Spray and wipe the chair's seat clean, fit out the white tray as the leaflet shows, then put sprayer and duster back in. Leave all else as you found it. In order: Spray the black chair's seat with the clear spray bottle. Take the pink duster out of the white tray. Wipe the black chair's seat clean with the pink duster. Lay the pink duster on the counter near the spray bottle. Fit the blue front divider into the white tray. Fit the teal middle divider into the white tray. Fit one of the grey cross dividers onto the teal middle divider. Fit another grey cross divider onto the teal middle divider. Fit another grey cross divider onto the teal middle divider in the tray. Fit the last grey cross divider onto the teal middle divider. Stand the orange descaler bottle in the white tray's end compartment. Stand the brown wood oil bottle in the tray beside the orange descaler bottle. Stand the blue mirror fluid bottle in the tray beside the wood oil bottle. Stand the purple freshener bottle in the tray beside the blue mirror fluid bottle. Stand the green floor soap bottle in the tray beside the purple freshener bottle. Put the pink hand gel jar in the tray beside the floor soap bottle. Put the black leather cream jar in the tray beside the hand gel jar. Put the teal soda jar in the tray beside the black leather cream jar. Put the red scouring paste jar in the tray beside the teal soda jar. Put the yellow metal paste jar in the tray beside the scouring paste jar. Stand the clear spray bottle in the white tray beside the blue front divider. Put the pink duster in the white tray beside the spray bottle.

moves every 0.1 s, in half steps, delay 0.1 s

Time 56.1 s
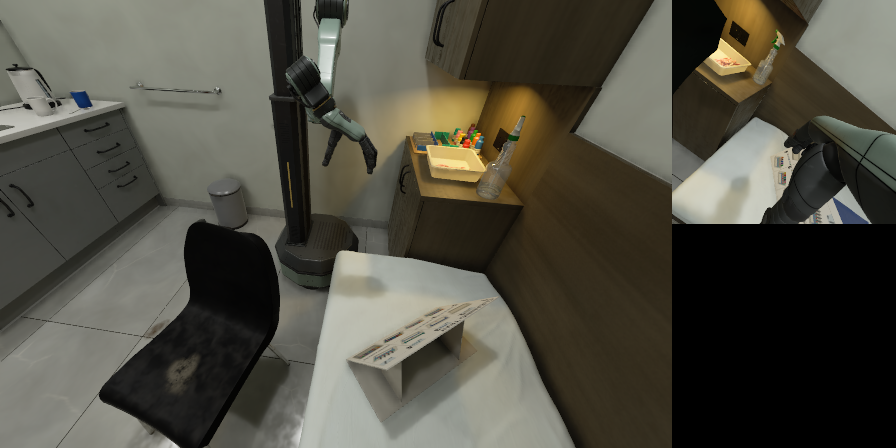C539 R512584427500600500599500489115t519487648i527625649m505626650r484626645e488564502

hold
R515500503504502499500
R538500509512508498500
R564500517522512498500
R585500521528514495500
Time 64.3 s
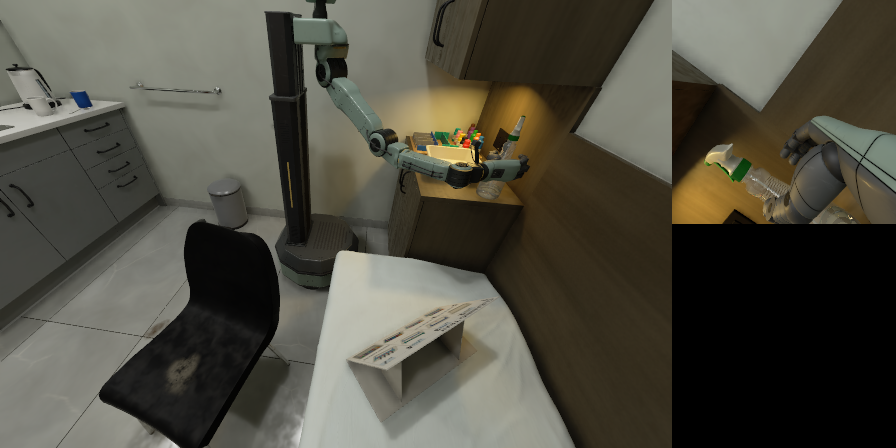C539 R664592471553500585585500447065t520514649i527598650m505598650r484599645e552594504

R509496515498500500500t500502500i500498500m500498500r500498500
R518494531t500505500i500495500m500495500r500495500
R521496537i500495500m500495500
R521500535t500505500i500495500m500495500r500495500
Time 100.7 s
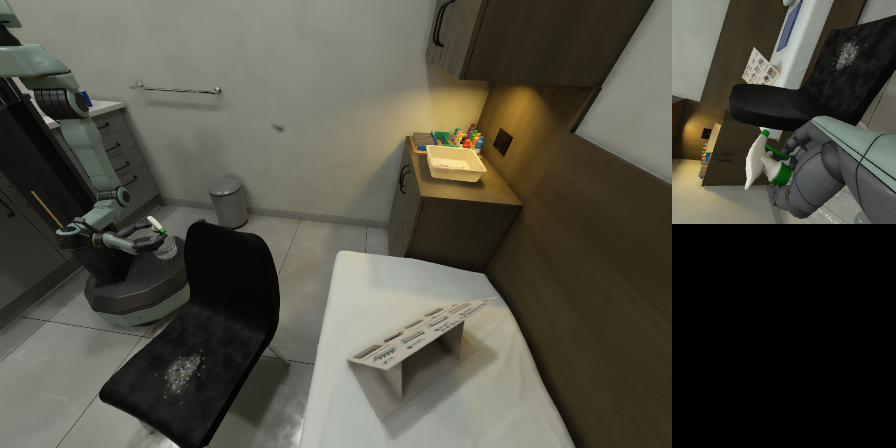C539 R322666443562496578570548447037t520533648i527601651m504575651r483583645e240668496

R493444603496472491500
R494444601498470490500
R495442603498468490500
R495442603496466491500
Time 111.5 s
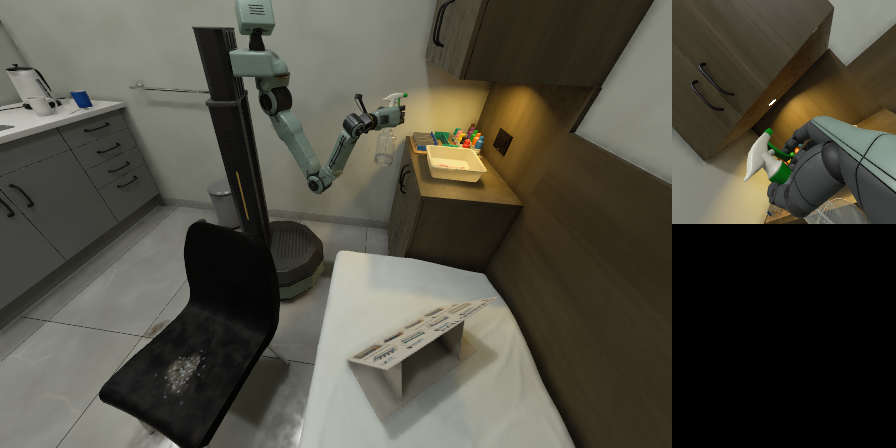C539 R565572542531510595594485471036t523533648i527602651m504574651r483580644e484650518

R570486418500548498500
R573488421500548498500
R577488424500546498500
R582488430500544498500
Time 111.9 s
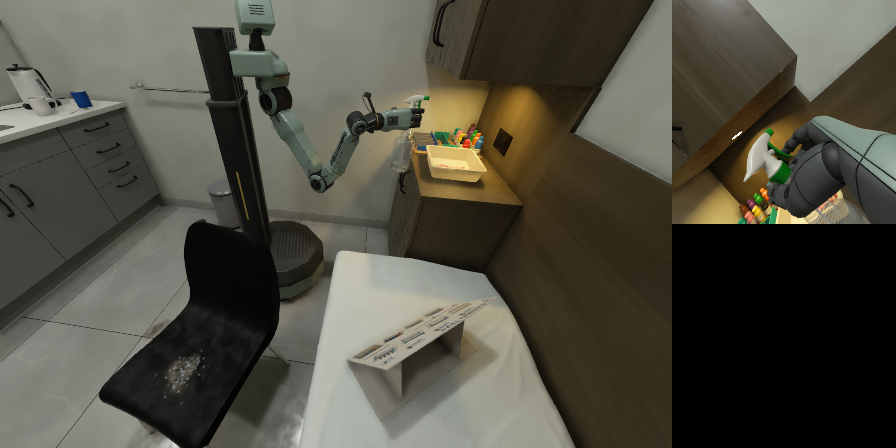C539 R582569523562510578578484440036t523533648i527602651m504574651r483580644e486648517

R585490433502544498500
R590490436502542498500
R593490442502540498500
R598490447502538498500
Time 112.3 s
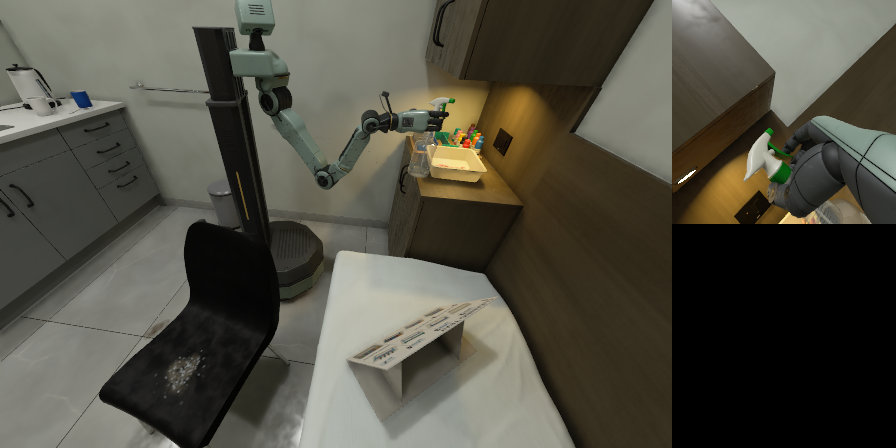C539 R602567506583509556556483419036t523533648i527602651m504574651r483580644e494644519

R601492453503536495500
R604492456503532495500
R607494462503530495500
R602496469503528495500
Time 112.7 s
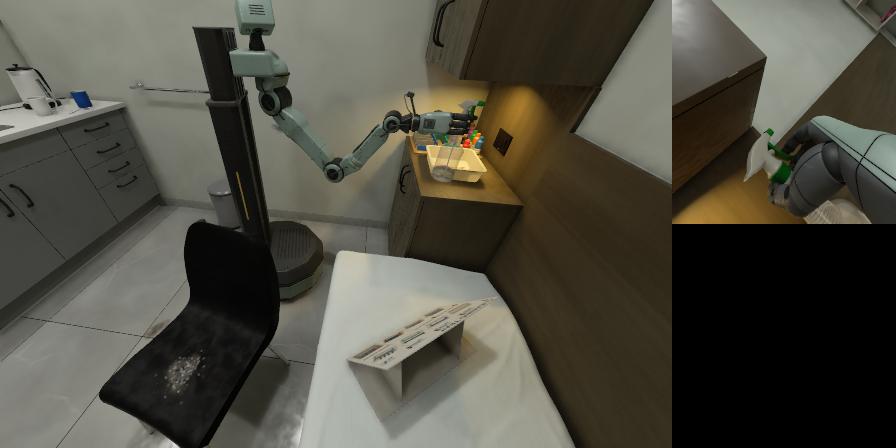C539 R625566494594506534535484408036t523533648i527602651m504574651r483580644e504636522

R597496474503524495500
R592496479503520495500
R585498486504518497500
R579500487502516498500
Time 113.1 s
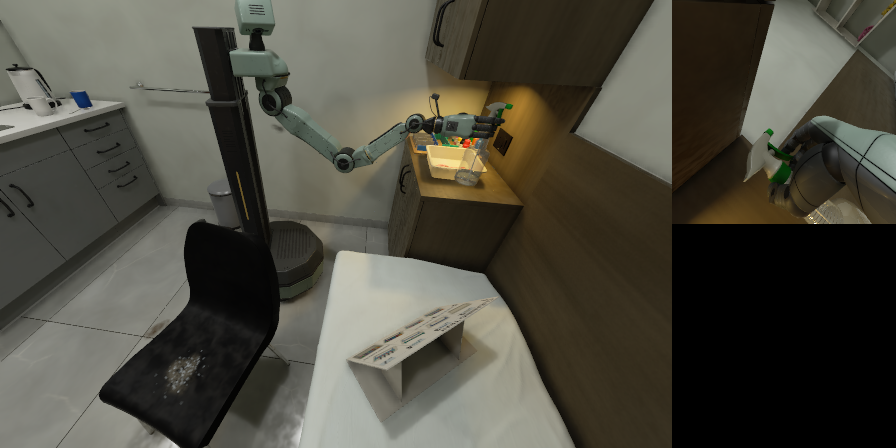C539 R646566487598502519519485403036t523533648i527602651m504574651r483580644e515624524

R574498492501512496500
R564500496503510495500
R558500497504510497500
R553502500502508498500
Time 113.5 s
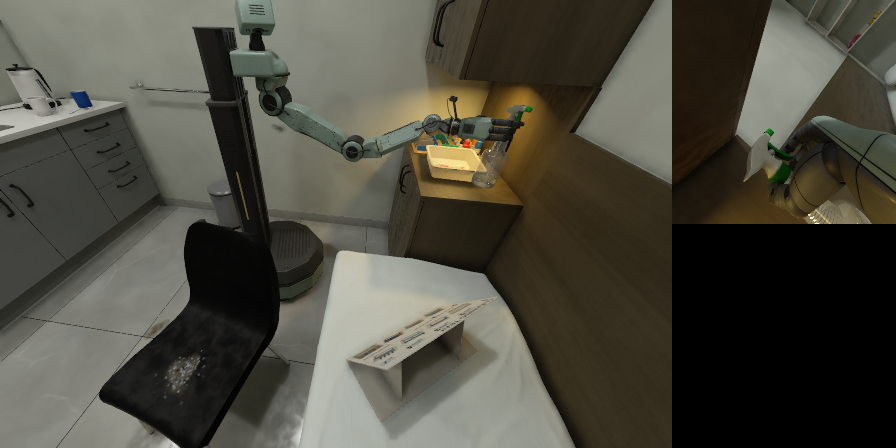C539 R662566483599499510510486402036t523533648i527602651m504574651r483580644e524610526

R545504502
R529514503502502500500
R513518504
R505514505
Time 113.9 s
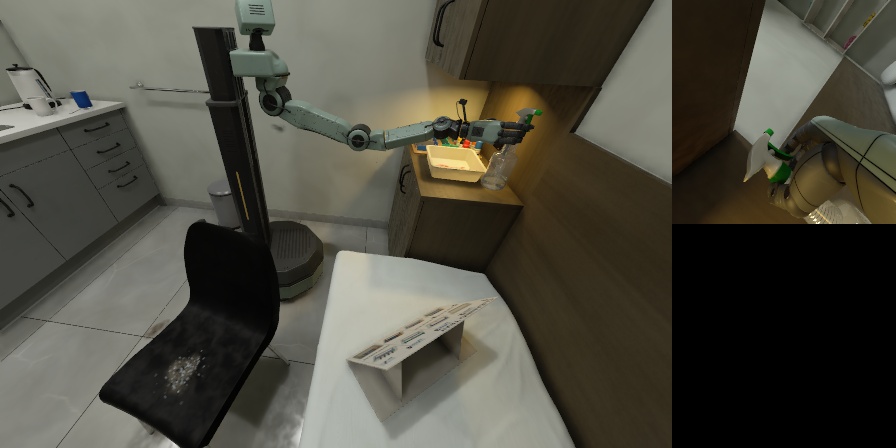C539 R670569483600498507507487401036t523533648i527602651m504574651r483580644e529597527

R501502504
hold
hold
hold
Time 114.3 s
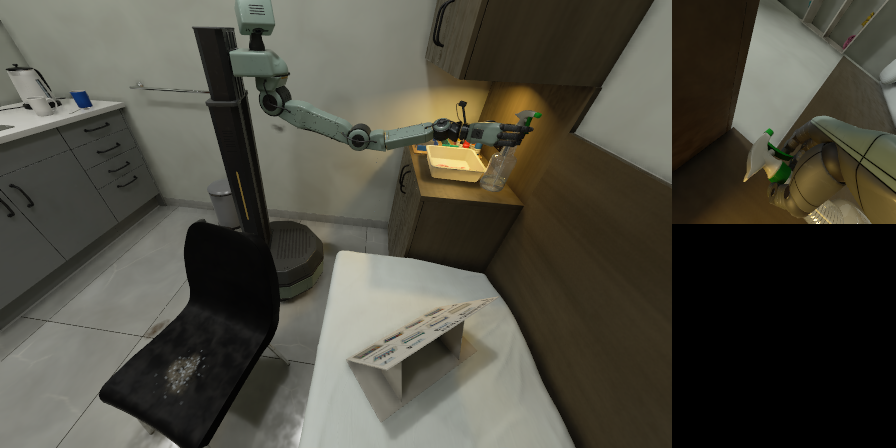C539 R670570483600498507507487401036t523533648i527602651m504574651r483580644e529597527

hold
hold
hold
hold
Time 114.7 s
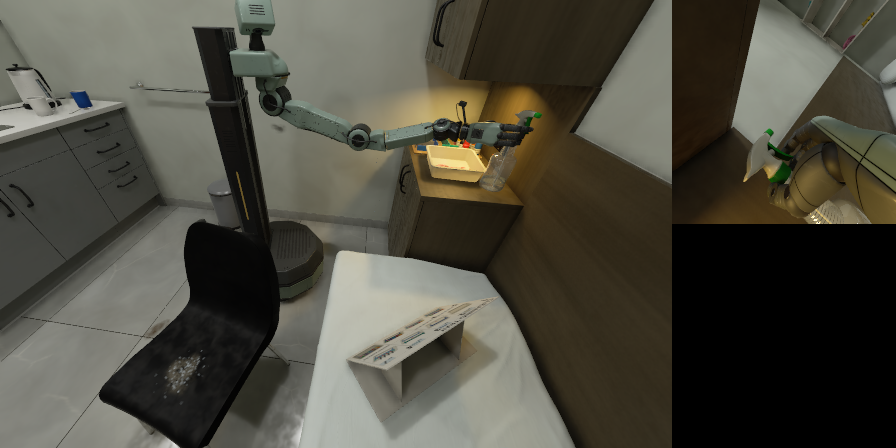C539 R670570483600498507507487401036t523533648i527602651m504574651r483580644e529597527

hold
hold
hold
R498510502498500500500
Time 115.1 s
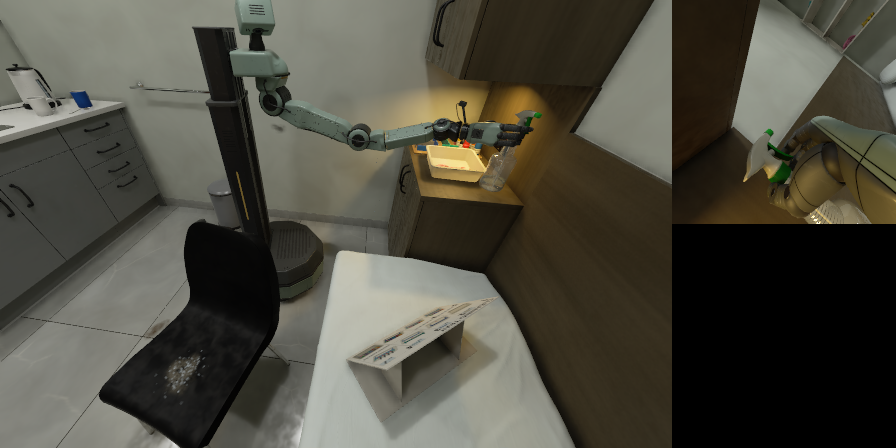C539 R670570483600498507507487401036t523533648i527602651m504574651r483580644e529597527

R499524504496500499500
R499532504496500499500
R500530502
R500520500498500500500
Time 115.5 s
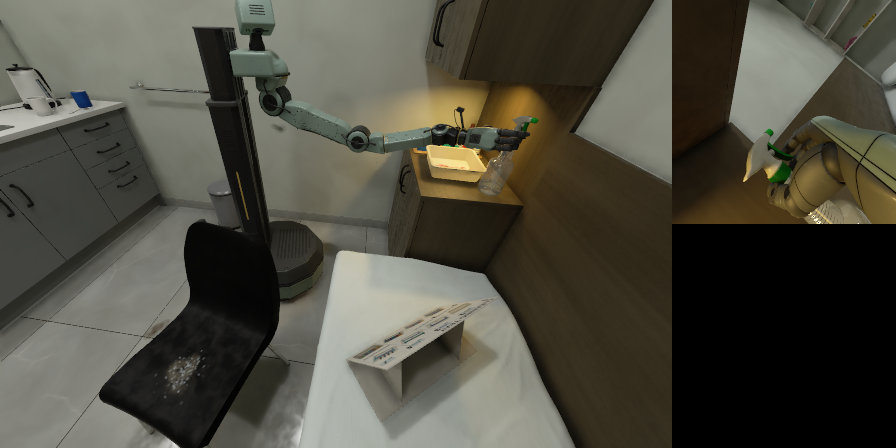C539 R670576484600498507507484401036t523533648i527602651m504574651r483580644e528599527

R498514500
hold
hold
hold
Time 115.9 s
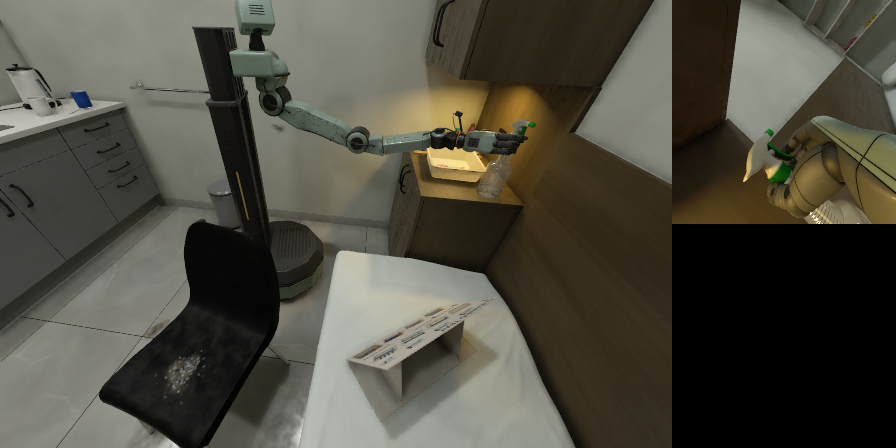C539 R670579484600498507507484402036t524533648i527602651m504574651r483580644e528600528

hold
R500504500t501510498i500494500m500497499r500499500
R500506500t499500500i500499500m500499500r500499500
R499506494504498501500t500499500i500501500m500501500r500501500
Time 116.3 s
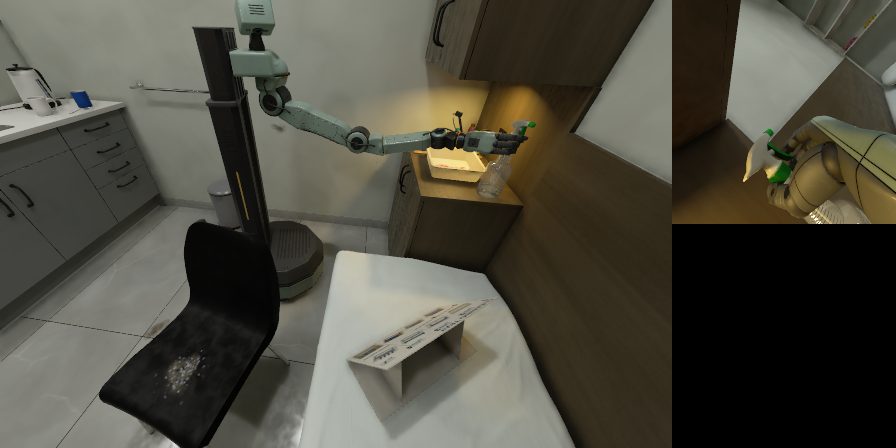C539 R670579484600498507507483402037t524533648i527603651m504574651r483579644e528600528

R500506490509496502500
R502506487511496502500t500501500m500502500r500503500
R501506486513496504500i499498501m500502500
R501506486513496504500t500497500i498502501m500506500r500506500
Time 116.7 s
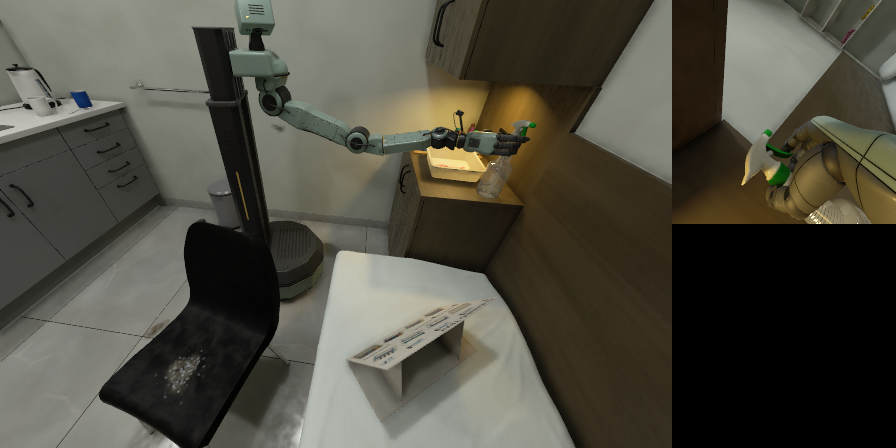C539 R670579482600498510510489401043t523529648i528606651m504575651r483581644e528600526

R502504487511496504500t498488500i498509500m501507499r500513501
R502504487511496504500t497482500i498512499m501516499r500515501
R498500488511496502500t496478499i500515497m501518499r500516501
R478498490506496501500t496478498m500516500r500514500
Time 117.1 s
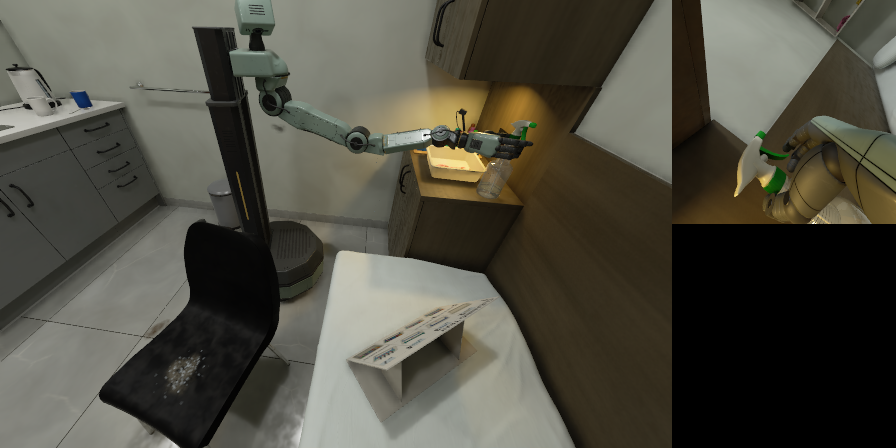C539 R670579479599499513513498401069t522515649i526618651m505587650r483595645e527599524

R460498491502498502500t497483498m500516500r500510500
R450500491t499497500
R448500493t501506501
R458504506496498503500i500499501
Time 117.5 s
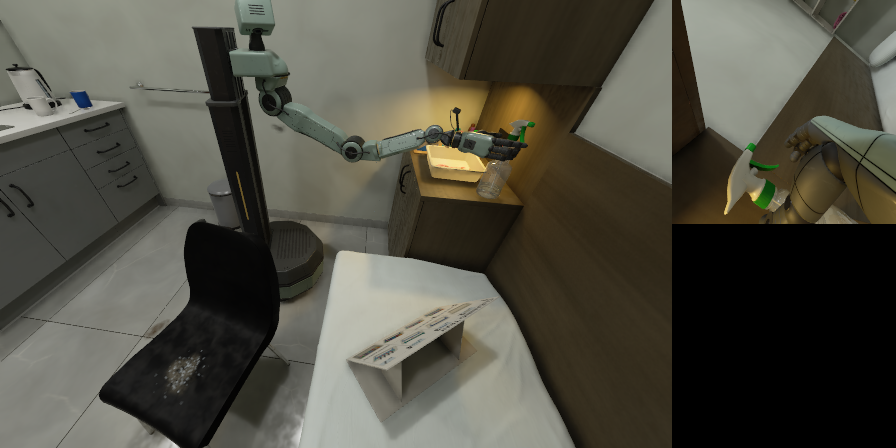C539 R661579477599500514514500401098t518498647i527625649m505606650r483607645e523609523

R473506521491494508500t501505501
R483512542483490517500i500498501
R485522562477484527500i500497501
R485528574471480532500i500497501
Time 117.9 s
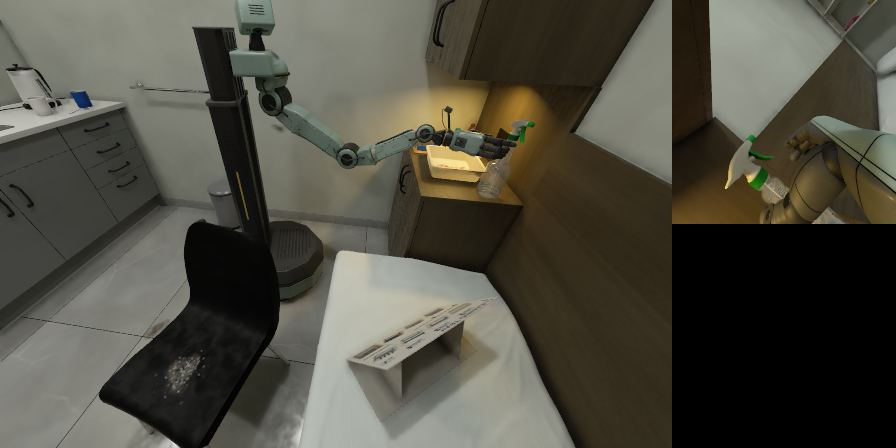C539 R655582484598511519520493402091t519505649i527624649m505607650r483607645e518618524

R488534578470478536500i500497500
R492536577469476538500
R493536572469476538500i501498500
R496536568469476538500i501498500
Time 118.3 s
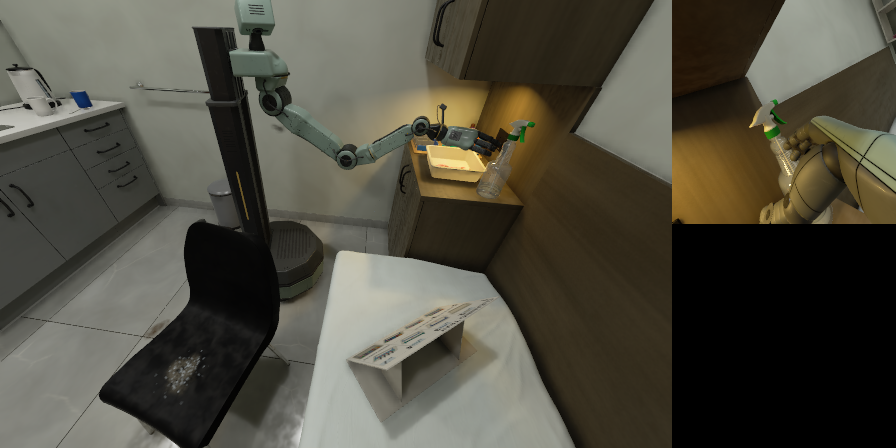C539 R652591501586543528539479410089t519505649i527620650m505607650r483607645e518621528

R499538561469476538500i500497500
R500536557471476540500i500497500
R502536553469476540500i500497500
R505532548469474538500
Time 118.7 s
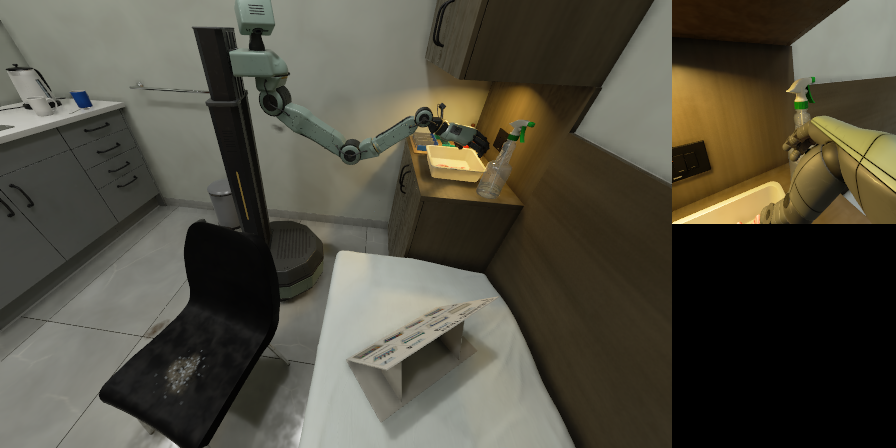C539 R651601515564572528561475425087t519505649i527616650m505607650r483607645e521616532

R506532546470474538500i500497500
R508528541470476536500
R508526541468476536500i500497500
R507520537468476535500
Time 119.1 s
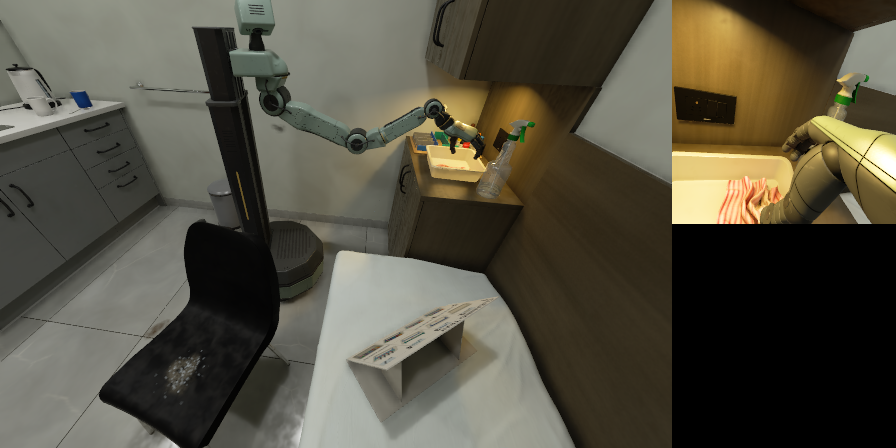C539 R651609524535592518581480444086t519505649i527613650m505607650r483607645e528605536

R507514535469478532500i500497500
R504512530475482527500i500497500
R503508526480486522500i500497500
R501518516486492513500i500497500
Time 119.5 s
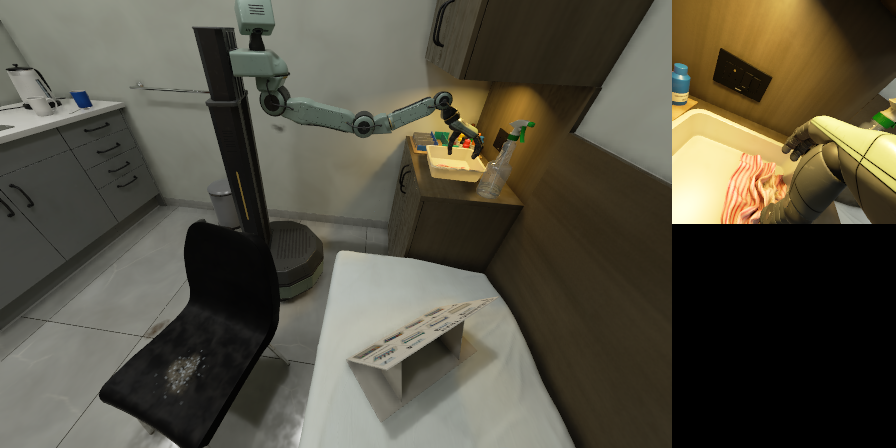C539 R651613531511599501592491461084t519505649i527609650m505607650r483607645e534587542

R501534508495498505500
R500536502
R502516500
hold
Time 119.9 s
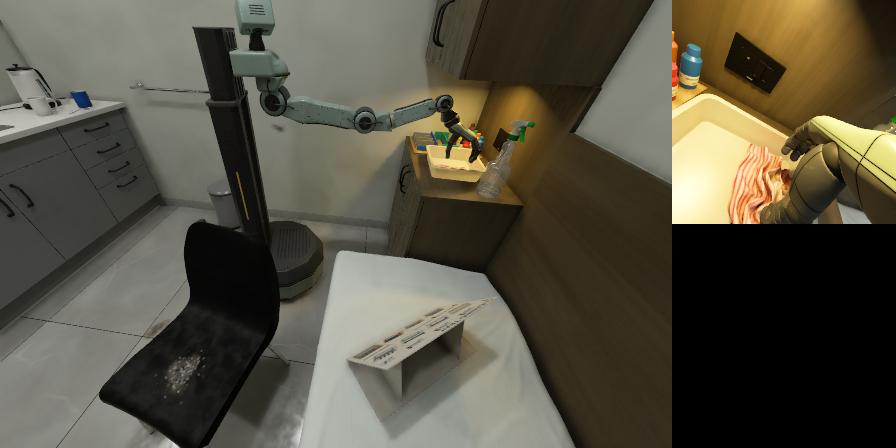C539 R651618532506600497593493463083t519505649i527607650m505607650r483607645e535583544

hold
R498520500t500502500i500499500m500498500r500498500
R498542500t500505500i500496500m500495500r500495500
R498554500
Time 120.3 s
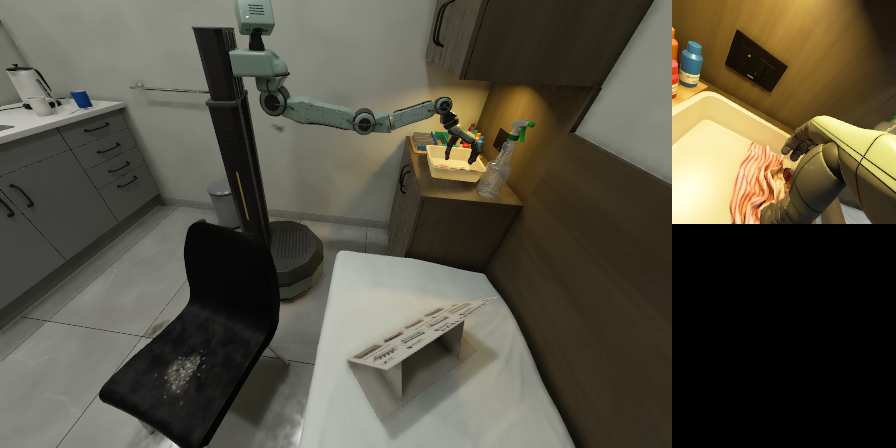C539 R651622532506600498593493463081t520506649i527607650m505606650r483607645e534585544

R498552500500498498500t500504500i500496500m500495500r500495500
R498548500t500504500i500496500m500495500r500495500
R500538500t500504500i500496500m500495500r500495500
R500524500t500504500i500496500m500495500r500495500
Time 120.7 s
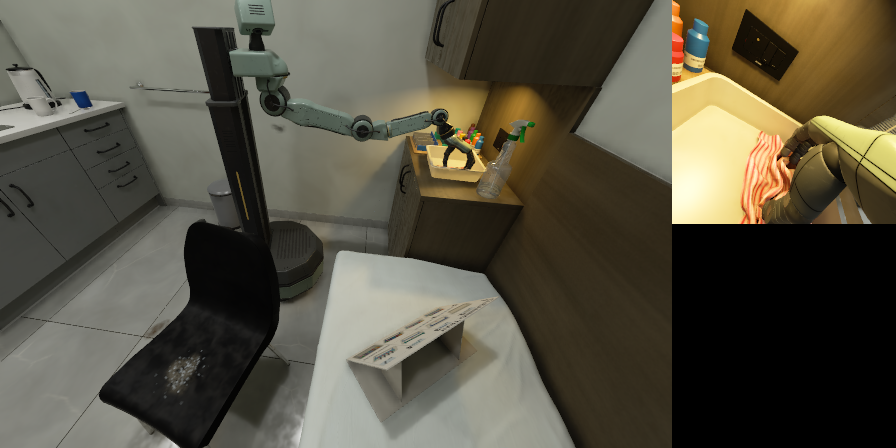C539 R651632533507600497593492464070t520511649i527601650m505599650r483600645e533592544

Rt500504500i500495500m500495500r500495500
Rt500504500i500495500m500495500r500495500
R500504500t500504500i500495500m500495500r500495500
Rt500504500i500495500m500495500r500495500
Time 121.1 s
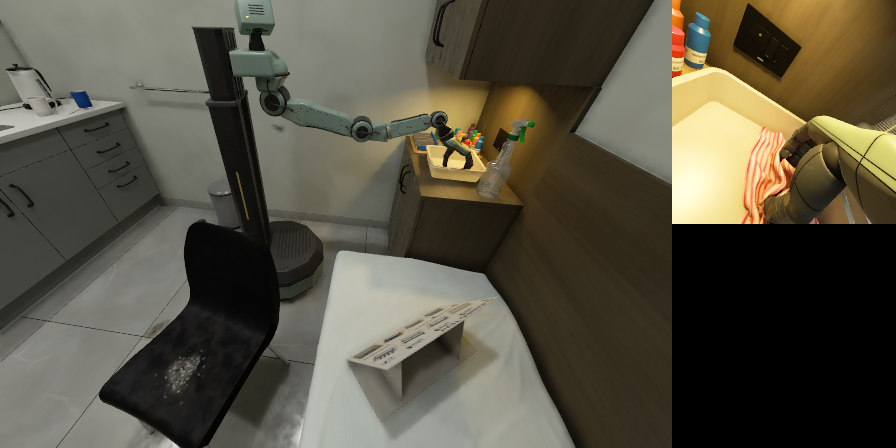C539 R651634533507600498593493464060t519515649i527596650m505593650r483594645e532593544

Rt500504500i500495500m500495500r500495500
Rt500505500i500495500m500495500r500495500
Rt500505500i500494500m500495500r500495500
Rt500505500i500494500m500495500r500495500
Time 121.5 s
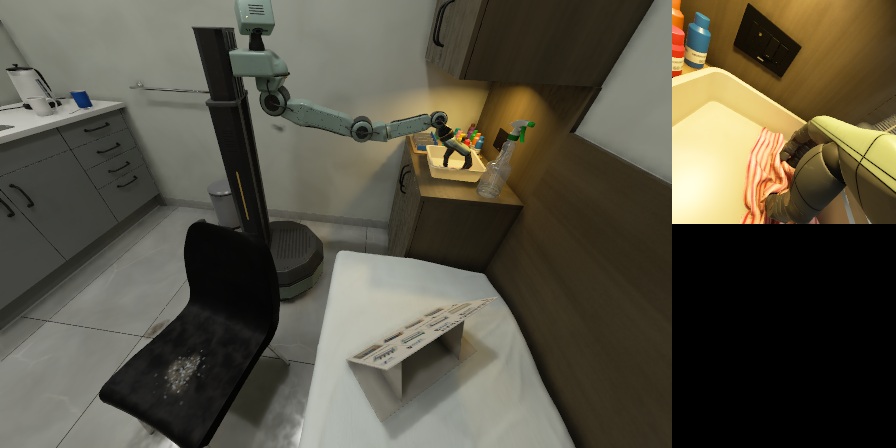C539 R651634533507600498593493464050t519519649i527589650m505587650r483588645e532594544

Rt500505500i500494500m500495500r500495500
Rt500505500i500494500m500495500r500495500
Rt500505500i500494500m500495500r500495500
Rt500505500i500494500m500495500r500495500
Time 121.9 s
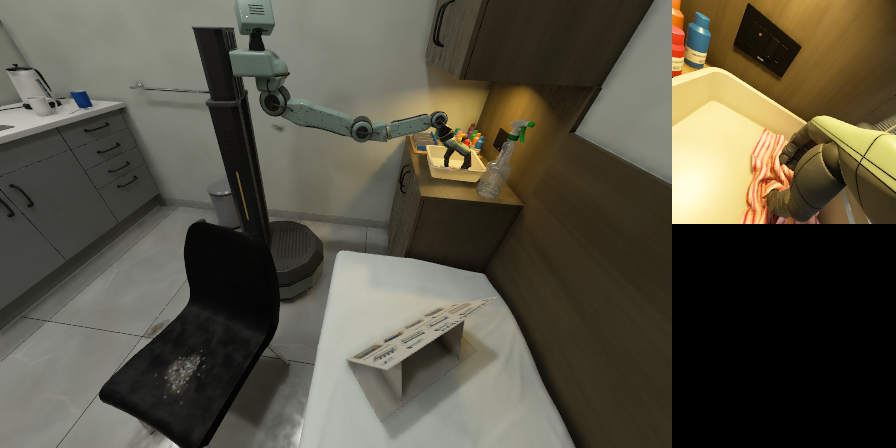C539 R651634533507600498593493464038t519524649i527582650m505581650r484581645e532594544

Rt500505500i500494500m500494500r500495500
Rt500505500i500494500m500494500r500495500
Rt500505500i500494500m500494500r500495500
Rt500506500i500494500m500494500r500495500
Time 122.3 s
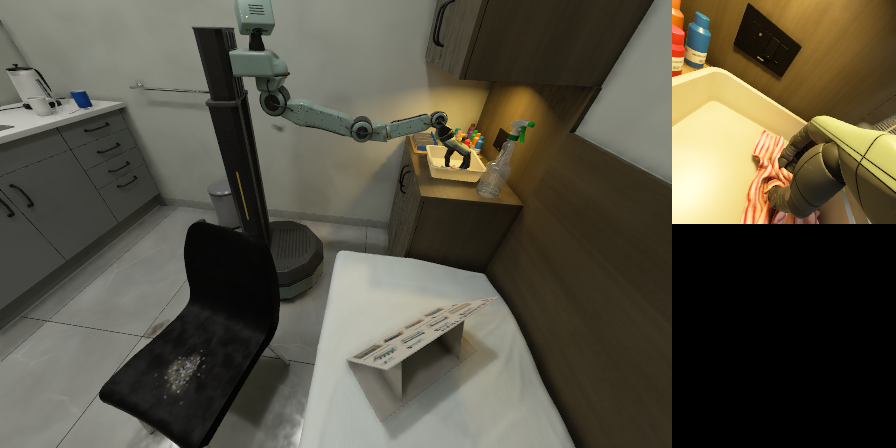C539 R651634533507600498593493464025t519530649i527575650m505574650r484575645e532594544

Rt500506500i500494500m500494500r500495500
Rt500506500i500493500m500494500r500495500
Rt500506500i500493500m500494500r500495500
Rt500506500i500493500m500494500r500495500
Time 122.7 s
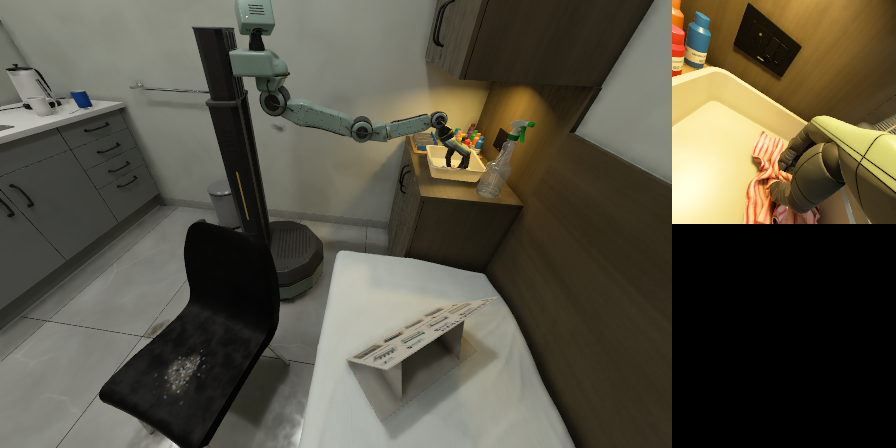C539 R651634533507600498593493464012t519536649i527567651m505566650r483569645e532594544

Rt500506500i500492499m500494500r500495500
Rt500507499m500494499r500495500
R500496500t500507499r500495500
R500476500t501508498i500495498r500495500
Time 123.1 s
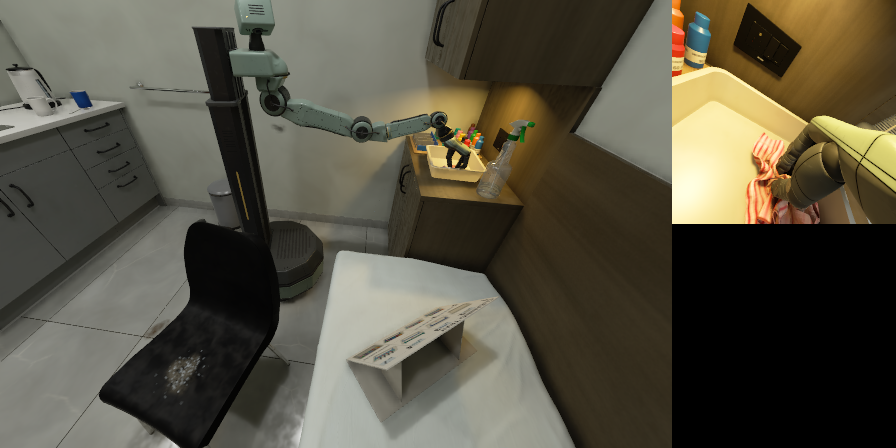C539 R651634533507600498593493464002t519540649i527561651m505560651r483563646e532594544

R500450500t502518494i499489496m501495497
R500426500500500498500t503528490i499483493m501492496
R498414500497500496500t504531488i498481492m501491495
R496422503494500489500
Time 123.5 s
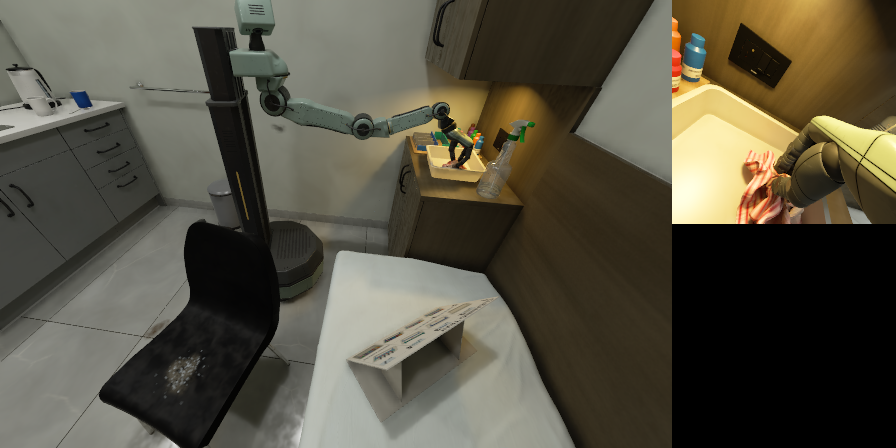C539 R651622533508600497593491464000t519542649i530561650m505560650r483559646e533590544

R496434503492500479500m501491495
R496442503492500477500i492486494m501490495
R494434503489500472500
R493426503487500466500
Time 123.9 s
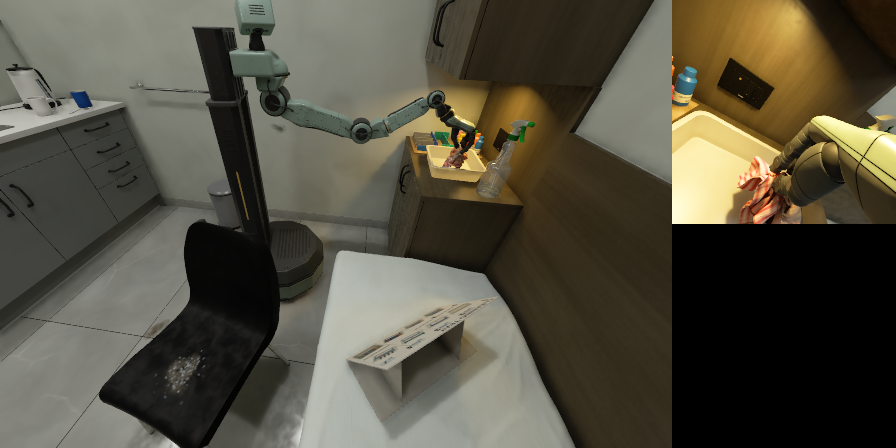C539 R651607533523597491590475465000t519544648i534557649m506560650r483559646e532596546

R474446503491494473500
R449478501496482489500
R433498500498476498500
R418502499500470502500
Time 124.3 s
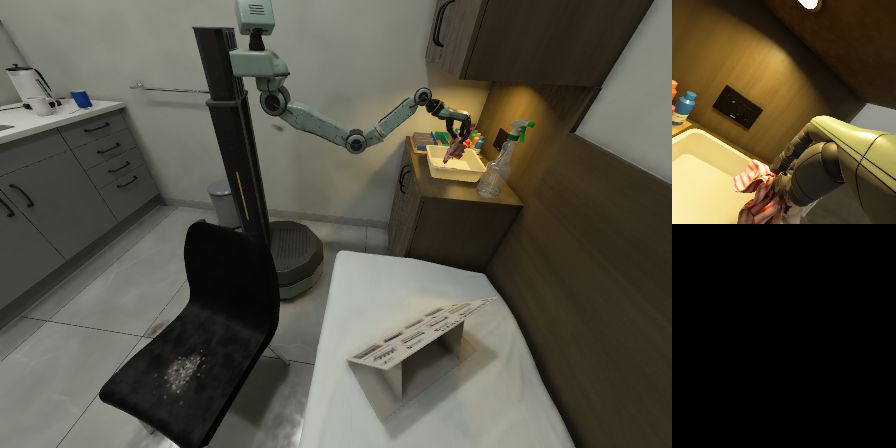C539 R643597533540591488587459475000t519544648i534557649m505560650r483559646e527609546

R407502501501464504500
R399504503501462504500
R396504501501462504500
R396504501501462506500
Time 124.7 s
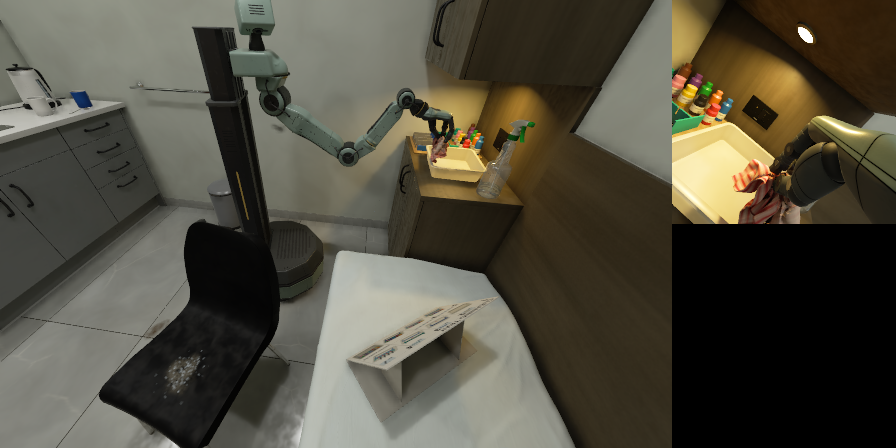C539 R623597534541591498591459498000t519544648i534557649m505560650r483559646e519622539

R399502503501462506500
R409502503501464506500
R427502501501470506500
R457502500501482504500
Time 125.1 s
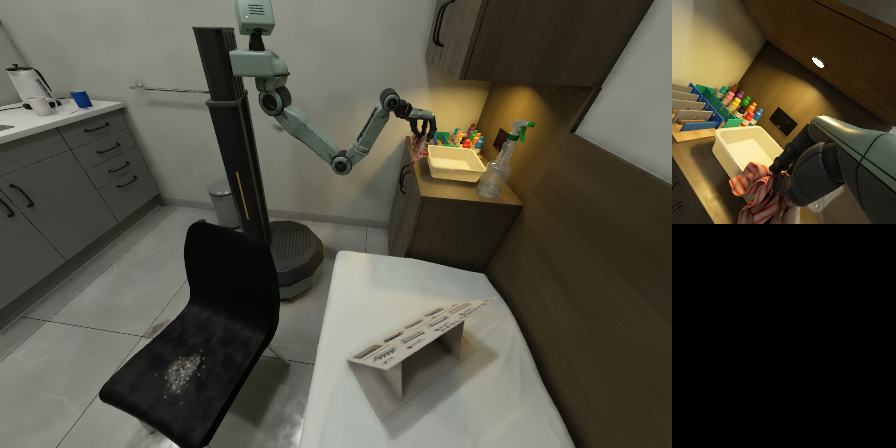C539 R602597535538592508589461522000t519544648i534557649m505560650r483559646e512630530

R484502501
R498502500
R500502500501498504500
hold
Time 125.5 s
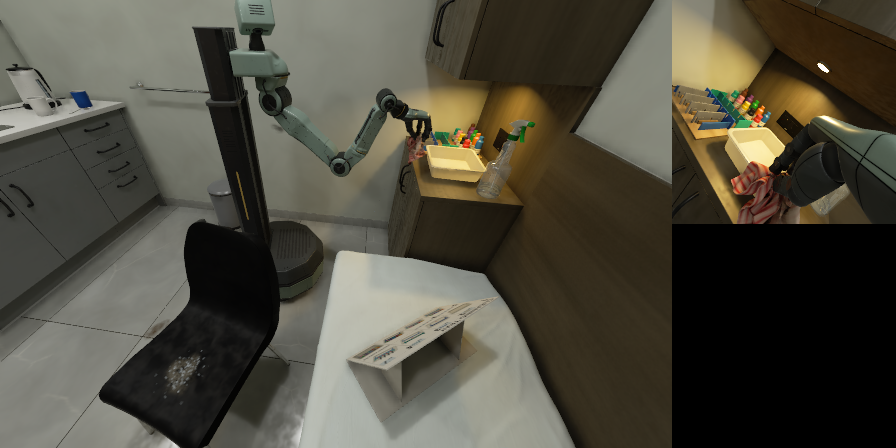C539 R598597536537592511588462527000t519544648i534557649m505560650r483559646e510631528

hold
hold
hold
R502500500
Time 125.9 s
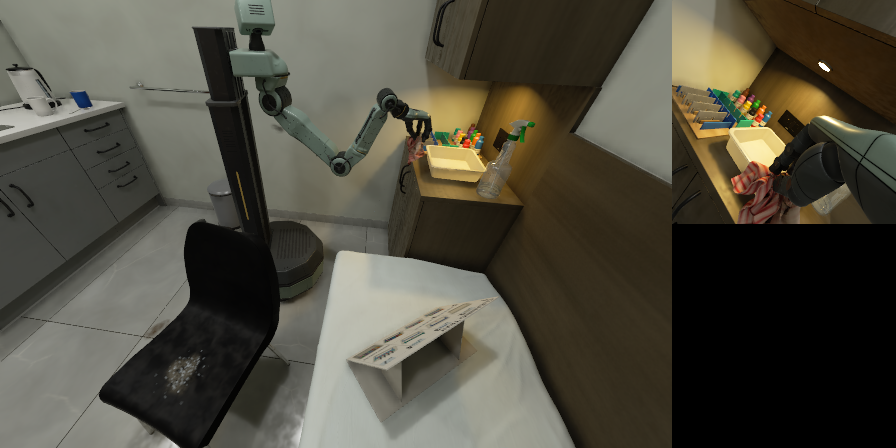C539 R598598536536593511589463527000t519544648i534557649m505560650r483559646e511630527

hold
hold
R500500500
hold
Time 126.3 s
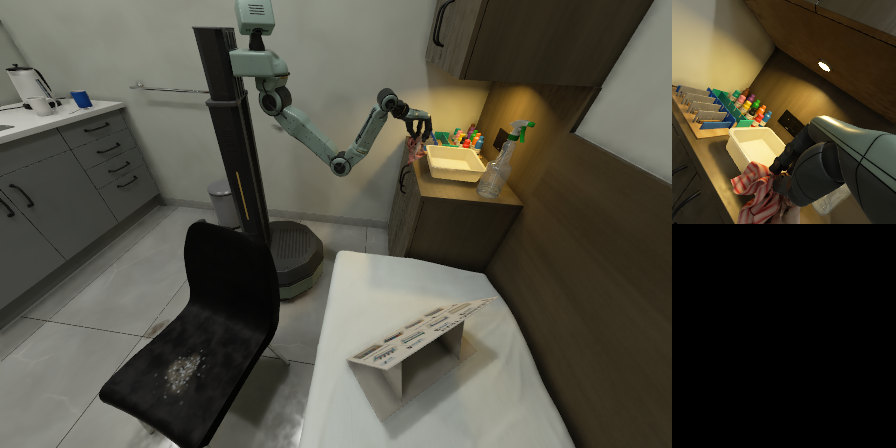C539 R598598535536593511589463527000t519544648i534557649m505560650r483559646e511630527

hold
hold
hold
hold
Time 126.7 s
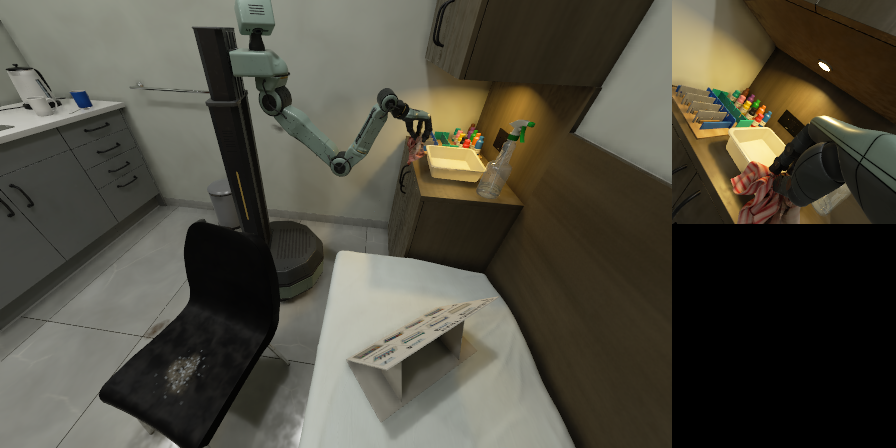C539 R598598535536593511589463527000t519544648i534557649m505560650r483559646e511630527

hold
hold
hold
hold
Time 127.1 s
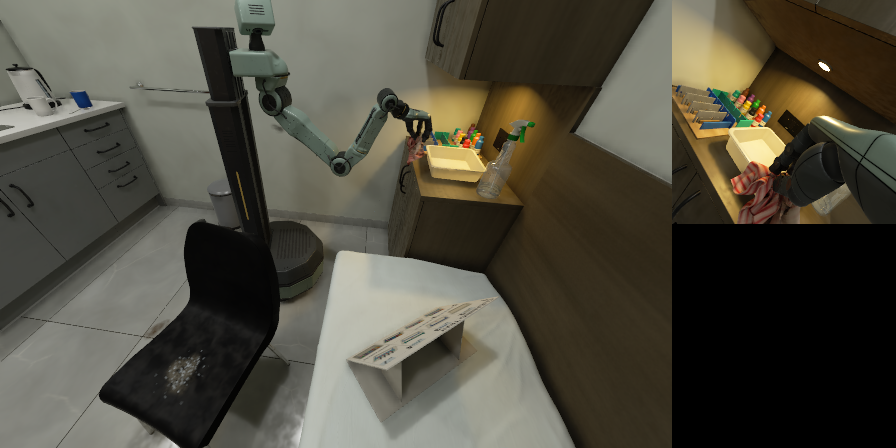C539 R598598535536593511589463527000t519544648i534557649m505560650r483559646e511630527

R486500480500504498500
R470500457500508498500
R455500435500512500500
R447500422500514502500
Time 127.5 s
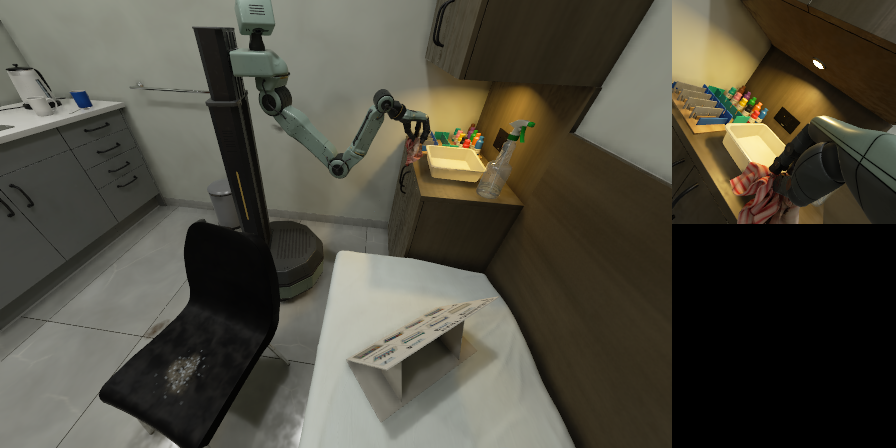C539 R594598529537592509589462523000t519544648i534557649m505560650r483559646e509632525

R444500419500514502500
R447500422500514500500
R456500437500512500500
R469500455500508502500
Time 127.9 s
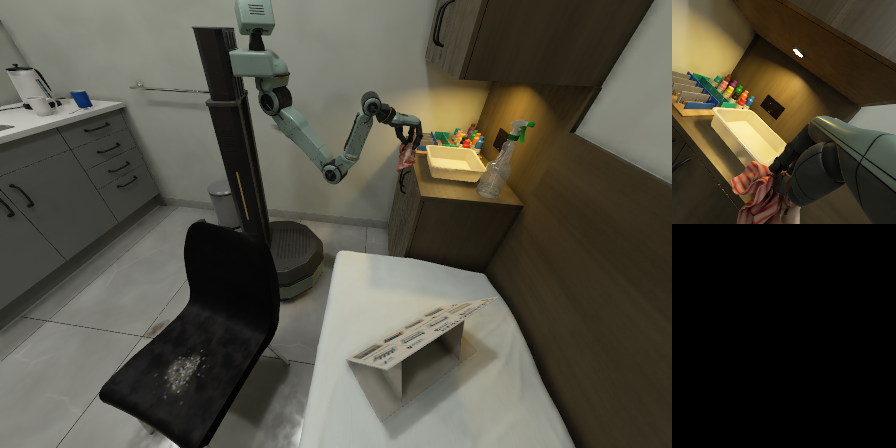C539 R582598512538592505591461513000t519544648i534557649m505560650r483559646e503635516

R483500477
R495500493498502500500
hold
hold
